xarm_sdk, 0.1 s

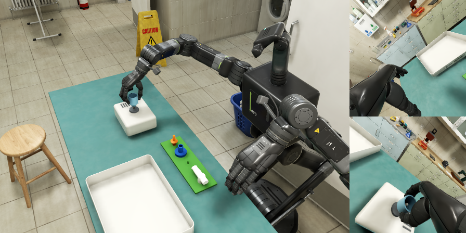R 545 -360 139, 3 0 -100, 100 2 3, 39, tips 15 19 124, 24 72 126, 6 72 125, -10 42 58, -22 41 53. L 469 355 316, 0 0 -100, -100 0 0, 96, tips 15 12 123, 21 -106 124, 4 -106 125, -13 -107 122, -28 -104 102. Base. Camera 881 755 966, -34 -70 -63, -89 45 -1
right.set_servo_cartesian([545.3, -360.0, 139.1, 178.5, -0.2, 90.9])
right.set_gripper_position(343)
right.move_thumb(14.9, 18.6, 124.2)
right.move_index(23.8, 72.3, 125.7)
right.move_middle(5.9, 72.4, 125.4)
right.move_ring(-9.7, 41.9, 58.1)
right.move_little(-21.6, 41.0, 53.3)
left.set_servo_cartesian([469.1, 354.8, 316.0, 179.8, 0.0, -89.9])
left.set_gripper_position(850)
left.move_thumb(15.1, 12.0, 123.1)
left.move_index(21.1, -105.7, 124.2)
left.move_middle(4.0, -106.2, 125.3)
left.move_ring(-12.5, -106.9, 121.5)
left.move_little(-28.1, -104.4, 102.2)
base.move(0.0, 0.0, 0.0)

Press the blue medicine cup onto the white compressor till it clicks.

right.set_servo_cartesian([540.2, -361.5, 135.1, 173.4, -0.1, 90.9])
right.set_gripper_position(210)
right.move_thumb(15.2, 25.0, 123.3)
right.move_index(23.5, 68.5, 125.1)
right.move_middle(5.8, 69.5, 124.8)
right.move_ring(-9.8, 42.1, 57.9)
right.move_little(-21.4, 41.0, 53.4)
left.set_servo_cartesian([468.6, 354.4, 316.3, 179.8, 0.0, -89.9])
base.move(-0.1, 0.1, 0.0)
